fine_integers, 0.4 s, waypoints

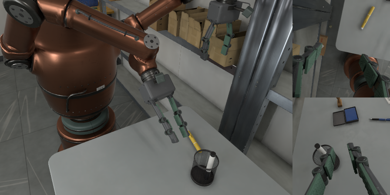R 754 139 937, 76 7 -65, 9 -100 0, 31. L 582 417 1073, -3 1 -100, -5 -100 -1, 87. Camera 1111 -176 1412, -70 40 -59, 49 87 0
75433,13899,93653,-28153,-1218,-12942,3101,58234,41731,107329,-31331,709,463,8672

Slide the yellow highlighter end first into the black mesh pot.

70051,-583,97612,-29989,-755,-8890,3029,63547,35153,98446,-31311,1750,1014,5024
